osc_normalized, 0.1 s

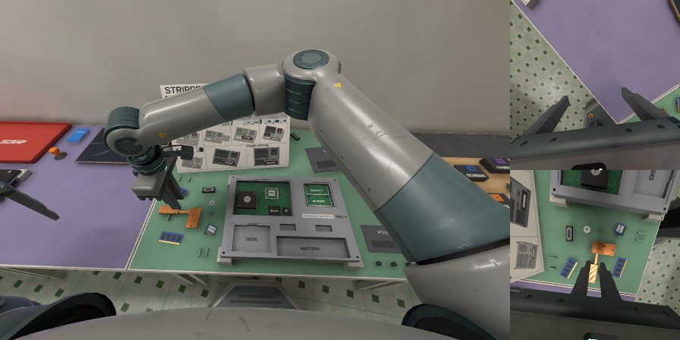R 387 239 76, 0 0 -100, -100 0 0, 21. L 253 551 125, 0 0 -100, 87 -50 0, 128. Base. Camera 129 6 557, 62 2 -78, 3 -100 0

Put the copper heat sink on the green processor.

[-0.007, -0.001, -0.057, 0.000, 0.000, 0.000, 0.67, 0.000, 0.000, 0.000, 0.000, 0.000, 0.000, -1.00, 0.000, 0.000, 0.000]
